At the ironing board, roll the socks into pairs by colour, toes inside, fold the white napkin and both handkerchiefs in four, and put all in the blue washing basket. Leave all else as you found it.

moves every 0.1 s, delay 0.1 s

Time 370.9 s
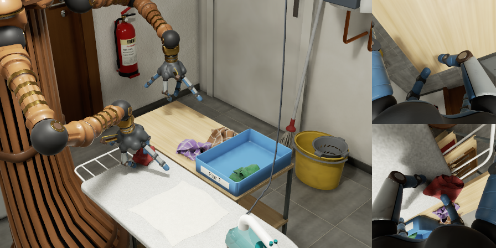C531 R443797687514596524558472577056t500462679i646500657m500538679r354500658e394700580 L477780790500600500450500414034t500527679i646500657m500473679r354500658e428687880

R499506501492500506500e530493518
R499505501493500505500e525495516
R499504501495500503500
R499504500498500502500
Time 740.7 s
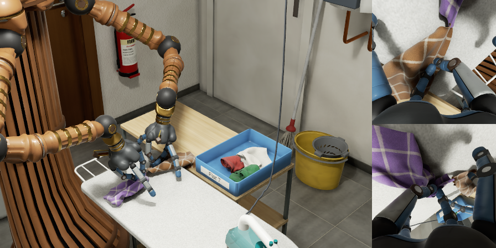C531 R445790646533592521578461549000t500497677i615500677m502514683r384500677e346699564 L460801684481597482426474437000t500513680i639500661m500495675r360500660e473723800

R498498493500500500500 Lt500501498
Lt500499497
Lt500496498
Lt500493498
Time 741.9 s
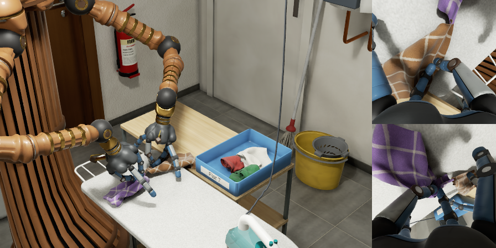C531 R444790643536590526574456552000t500498677i615500677m503516684r384500677e341696563 L460801684481596482427474438000t500514680i639500661m502495675r360500660e473723800

R496496489500498498500 Lt500506499
R496496490500499499500 Lt500497496
Lt500485493
R498498494499500500500 Lt500486496
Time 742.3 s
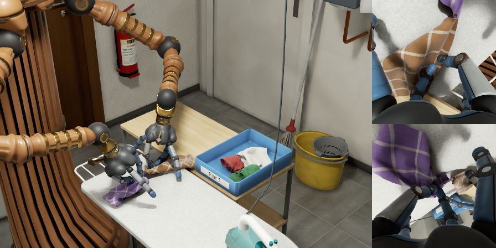C531 R443789642537589528571454552000t500498677i615500677m503516684r384500677e338695562 L460802683481596482427473437006t500523681i639500661m502497674r360500660e473724800

Lt500491500
Lt500491499
Lt500490499
Lt500486496
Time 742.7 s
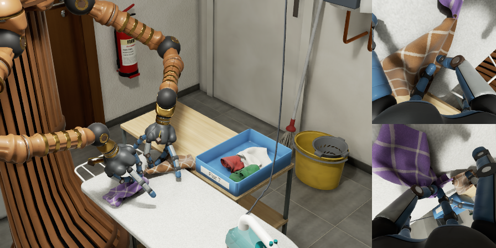C531 R443789642537589528571454553000t500498677i615500677m503516684r384500677e338695562 L460801683480596481427473437007t500521683i639500661m501495675r360500660e473724800

R498497493500500500500 L501512506t500481492
R497497491500499499500e497488496 L502514506t500475486
R497497489500499499500e496487496 L502515507t500477487
R497496488500499499500 Lt500478487
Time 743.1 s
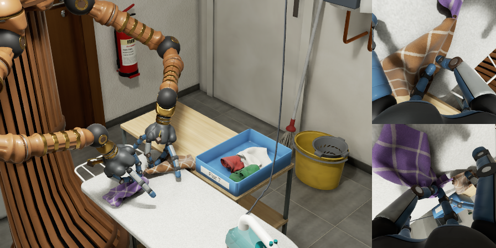C531 R442789641538588530570452553000t500502675i615500677m507518684r384500677e337693562 L459801683479596481427472438004t500518683i639500661m501494675r360500660e473724800

R497496489500498498500t500516488m493452465 Lt500478487
R496496490501498498500t500511491m490453466 Lt500477486
R497497490501499499500 Lt500475485
R497497489500499499500 Lt500474484
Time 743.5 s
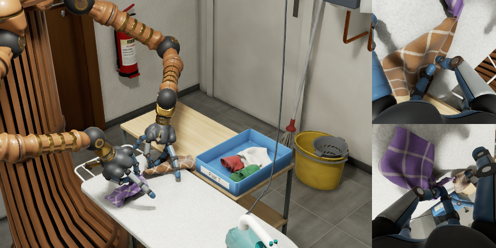C531 R442788638540586532567449554000t500506671i615500677m511517684r384500677e334690561 L459801683479596481427472438004t500518682i639500661m501495675r360500660e473724800

R497496491500499499500
hold
Lt500475483
hold
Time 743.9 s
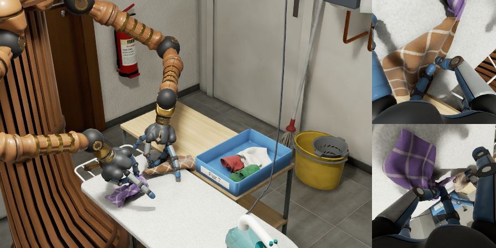C531 R441788638541585533566448554000t500507671i615500677m511517684r384500677e332689561 L459801683480596481427472438000t500515680i639500661m501495674r360500660e473724800

Lt500476484
Lt500478486
Lt500479488
R499498495499500501500 L504512508t500481489
R501499502497502503500 L504510508t500482491
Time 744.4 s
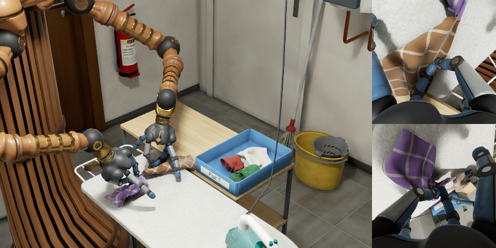C531 R441788638540585533566448554000t500507671i615500677m511517684r384500677e333689561 L459801683480596481427473438000t500514679i639500661m501496674r360500660e473724800

R504500509495504505500 L503507508t500483492
R507501515495504506500 L503503508503500499500
R507501520495504506500 L504499508501500500500t500485492e503495501
R506501521495505506500 L504493507t500494497
